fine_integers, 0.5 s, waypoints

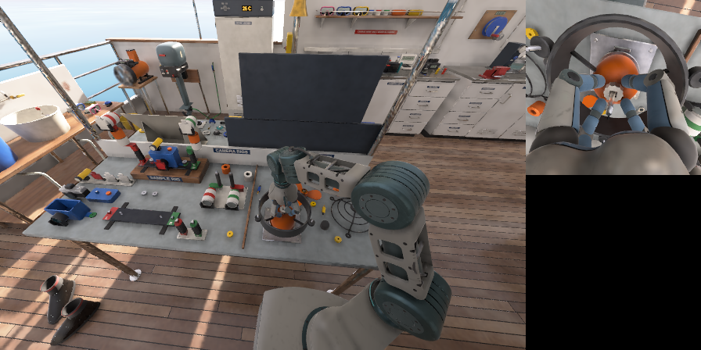R 440 157 131, 3 -11 -99, 53 85 -8, 45, tips 0 -32 157, 32 0 157, 0 32 158, -32 0 158. Base. Head 9 45. Camera 20 176 736, 70 11 -71, 16 -99 0
43998,15661,13118,8394,29656,-1592,4514,0,-3219,15728,3181,0,15730,0,3195,15766,-3182,0,15753,0,0,0,1620,7850

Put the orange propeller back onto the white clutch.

43998,15661,16118,8401,29656,-1590,4711,0,-3357,15727,3243,0,15727,0,3357,15767,-3345,0,15752,6,0,4,1615,7850
